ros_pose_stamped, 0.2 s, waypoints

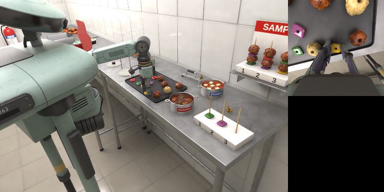R 618 34 23, 0 0 -100, -55 -83 0, 28. Base. Camera -48 -569 536, 62 59 -52, 64 -76 -10
pose: {position: {x: 0.6178, y: 0.0336, z: 0.0231}, orientation: {x: -0.957, y: 0.289, z: -0.001, w: 0.002}}
gripper: {position: 0.0278}
base: {forward: 0.0000, left: 0.0000, turn_left: 0.000}

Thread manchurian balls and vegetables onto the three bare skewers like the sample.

pose: {position: {x: 0.6180, y: 0.0329, z: 0.0373}, orientation: {x: -0.957, y: 0.289, z: -0.002, w: 0.002}}
gripper: {position: 0.0257}
base: {forward: 0.0000, left: -0.0005, turn_left: 0.000}
